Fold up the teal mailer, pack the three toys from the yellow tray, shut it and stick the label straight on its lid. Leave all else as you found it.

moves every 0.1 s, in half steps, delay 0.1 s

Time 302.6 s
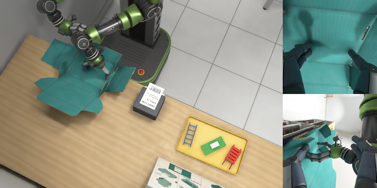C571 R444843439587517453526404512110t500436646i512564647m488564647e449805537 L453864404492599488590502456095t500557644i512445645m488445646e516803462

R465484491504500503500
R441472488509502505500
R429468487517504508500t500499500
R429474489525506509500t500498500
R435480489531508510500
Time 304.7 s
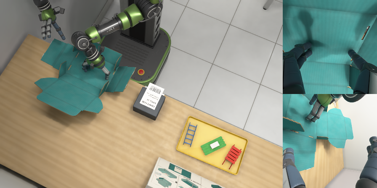C571 R406831432516540410469415457126t500399628i512600631m488599631e452805536 L453864404492599488590502456095t500557644i512445645m488445646e516803462

R468506482523612430500
R472514482524610426500
R478518485525606421500
R482522485525604419500
R488526486525602415500
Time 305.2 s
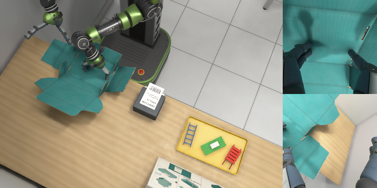C571 R399833429471561426410455498126t500398628i512600630m488601629e449805537 L453864404492599488590502456095t500557644i512445645m488445646e516803462

R492532485526600413500
R498536488528596411500
R502538488528594409500
R503540490530592407500
R507544491533592405500
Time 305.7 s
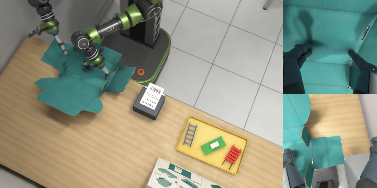C571 R398841427481591462422509561126t500398628i512600630m488601629e442807527 L453864404492599488590502456095t500557644i512445645m488445646e516803462

R509548493535588406500
R513552496537586404500
R518556498539584404500
R524560499543580405500
R529564494542566411500
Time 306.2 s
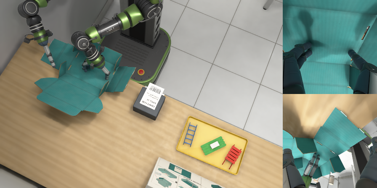C571 R401852427534593485490519598126t500398628i512600630m488601629e435807518 L453864404492599488590502456095t500557644i512445645m488445646e516803462

R532562486537548420500
R535556476526524437500
R540546469518506454500
R547530468508496469500
R552514473501496480500
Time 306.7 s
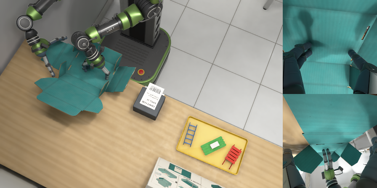C571 R410864423573568491519493598126t500398628i512600630m488601629e427805508 L453864404492599488590502456095t500557644i512445645m488445646e516803462

R547504492489498489500
R541500511478500497500
R531502524469504502500
R527504526467508506500
R526506516473518505500t500502501
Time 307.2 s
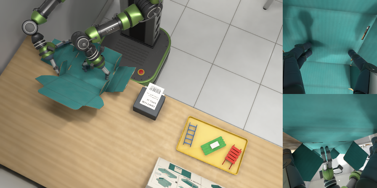C571 R418865423577562483519503598126t500396627i512600630m488601629e432806515 L453864404492599488590502456095t500558644i512445645m488445646e516803462

R527504506481526506500
R529500496492530503500
R527494491500530500500t500502501
R520482488511522495500
R511472489517514492500
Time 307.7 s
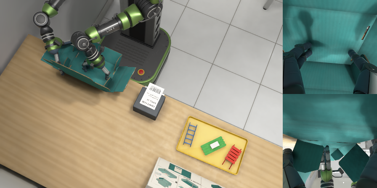C571 R424865424570561463537512592126t500400629i512600630m488601629e441807526 L453864404492599488590502456095t500558644i512445645m488445646e516803462

R505476491515506494500t500498498
hold
R503494496504500501500t500496497m500499501
hold
Rt500496497
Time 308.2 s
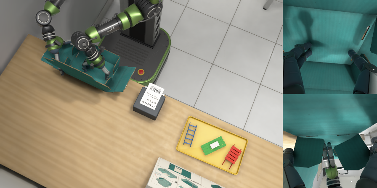C571 R424861423571561465541504591126t500399628i512600630m488602629e441807526 L453864404492599488590502456095t500558644i512446645m488445646e516803462

Rt500498498
Rm500498501
hold
Rm500498501
hold
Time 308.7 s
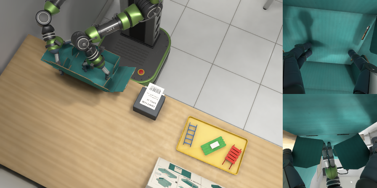C571 R424861423571562465541504591126t500398628i512600630m488600630e441807526 L453864404492599488590502456095t500558644i512446645m488445646e516803462

hold
R500498498502500498500t500500499i500500501m500499501
R498494498504498499500t500504503i500497502m500497502
R498492498506498499500t500507506i500493505m500494505
R498492500506498499500t500506505i500492505m500492506
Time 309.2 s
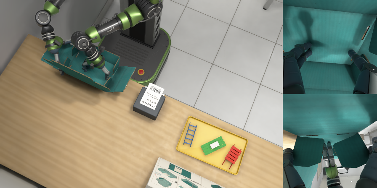C571 R424861423572561466541503591126t500401630i512599631m488599631e441807525 L453864404492599488590502456095t500558644i512445645m488445646e516803462

Rt500504503i500497502m500495503
Rt500502501m500498501
hold
Rt500500499m500499500
Ri500500499
Rt500499499i500501499m500499500 L504522501t500498501
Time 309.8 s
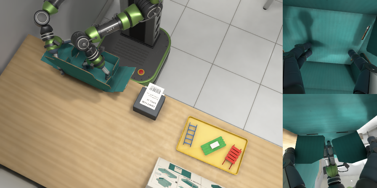C571 R424860423572562468540501592126t500403631i512594634m488595633e440807524 L453864404492599488590502456095t500558644i512445645m488445646e516803462

L504516501t500499501i500499501m500499500
L504510501t500501501i500498501m500498500
L504502501i500497501m500497500
L504494501t500502501i500496501
L504486501
